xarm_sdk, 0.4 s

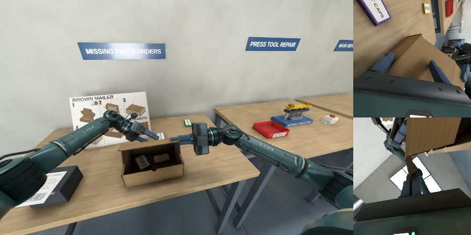R 443 -90 208, 16 99 -7, -43 0 -90, 2. L 584 -11 110, -16 -78 -60, -57 -42 70, 93. Base. Camera 118 -21 489, 85 -21 -48, -24 -97 0
right.set_servo_cartesian([443.2, -90.2, 208.2, -94.5, 25.0, -10.9])
right.set_gripper_position(19)
left.set_servo_cartesian([583.6, -10.8, 110.4, 130.7, -22.2, -29.9])
left.set_gripper_position(718)
base.move(0.0, 0.0, 0.0)

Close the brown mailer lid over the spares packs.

right.set_servo_cartesian([440.3, -90.2, 195.1, -91.0, 7.5, -10.1])
right.set_gripper_position(31)
left.set_servo_cartesian([583.5, -10.9, 110.2, 130.6, -22.0, -29.9])
